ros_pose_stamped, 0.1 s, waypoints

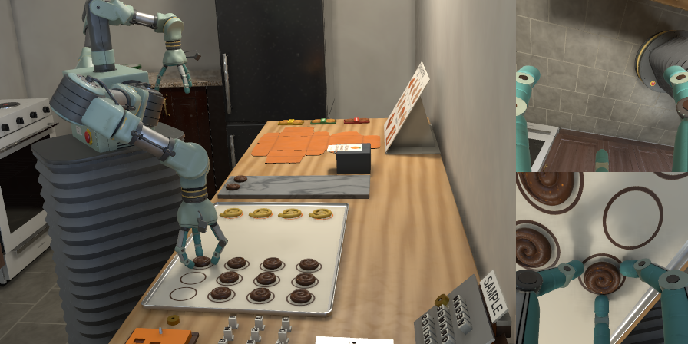R 12 -558 20, 0 0 -100, -67 74 0, 47, tips 0 -32 146, 27 16 146, -27 15 146. L 441 441 247, 0 0 -100, 0 -100 0, 142, tips 0 82 147, 71 -41 147, -71 -41 147. Base. Camera -541 -1781 651, 49 82 -31, 85 -53 -7
right_pose: {position: {x: 0.0120, y: -0.5580, z: 0.0200}, orientation: {x: 0.359, y: -0.933, z: 0.000, w: 0.001}}
right_gripper: {position: 0.0471}
right_thumb: {thumb_x: 0.0000, thumb_y: -0.0318, thumb_z: 0.1464}
right_index: {index_x: 0.0273, index_y: 0.0158, index_z: 0.1463}
right_middle: {middle_x: -0.0273, middle_y: 0.0153, middle_z: 0.1463}
left_pose: {position: {x: 0.4408, y: 0.4408, z: 0.2467}, orientation: {x: 1.000, y: 0.000, z: -0.001, w: 0.000}}
left_gripper: {position: 0.1421}
left_thumb: {thumb_x: 0.0000, thumb_y: 0.0820, thumb_z: 0.1466}
left_index: {index_x: 0.0711, index_y: -0.0411, index_z: 0.1465}
left_middle: {middle_x: -0.0711, middle_y: -0.0410, middle_z: 0.1465}
base: {forward: 0.0000, left: 0.0000, turn_left: 0.000}

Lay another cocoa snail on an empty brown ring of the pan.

right_pose: {position: {x: 0.0119, y: -0.5579, z: 0.0345}, orientation: {x: 0.362, y: -0.932, z: 0.001, w: 0.000}}
right_gripper: {position: 0.0553}
right_thumb: {thumb_x: 0.0000, thumb_y: -0.0362, thumb_z: 0.1464}
right_index: {index_x: 0.0311, index_y: 0.0180, index_z: 0.1462}
right_middle: {middle_x: -0.0313, middle_y: 0.0177, middle_z: 0.1463}
left_pose: {position: {x: 0.4408, y: 0.4408, z: 0.2467}, orientation: {x: 1.000, y: 0.000, z: 0.000, w: 0.000}}
base: {forward: -0.0006, left: 0.0003, turn_left: 0.000}
